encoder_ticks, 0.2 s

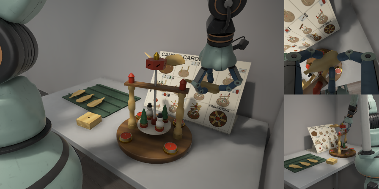R joints 44 20 112 35 35 81, 391 -304 199, 32 3 -95, -84 -46 -29, 42, tips 0 -32 133, 21 12 129, -26 16 132. Torso joints 279. Base. Camera -150 -400 399, 77 50 -40, 55 -84 1
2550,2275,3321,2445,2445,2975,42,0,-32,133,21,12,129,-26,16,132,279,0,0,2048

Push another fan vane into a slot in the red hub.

2583,2185,3372,2547,2488,2809,27,0,-26,130,21,12,129,-21,9,129,279,0,0,2048
